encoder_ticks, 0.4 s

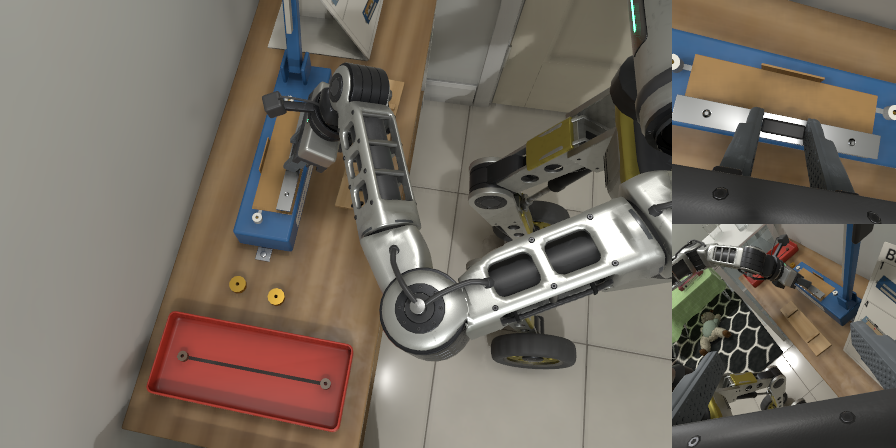R joints -22 78 68 114 -41 89 -15, 303 -308 406, 33 79 -52, 83 -50 -23, 110. L joints 72 28 -85 103 -134 80 72, 511 64 83, 50 -4 -86, -8 -100 0, 35. Torso joints 374. Base. Camera 351 489 847, 10 -38 -92, -99 -11 -6
1802,2939,2820,3344,1583,3060,1872,110,2871,2368,1086,3221,520,2960,2866,35,374,0,0,2048

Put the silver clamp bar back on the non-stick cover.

1802,2938,2820,3344,1583,3060,1872,110,2859,2368,1078,3214,508,2945,2863,30,374,0,0,2048
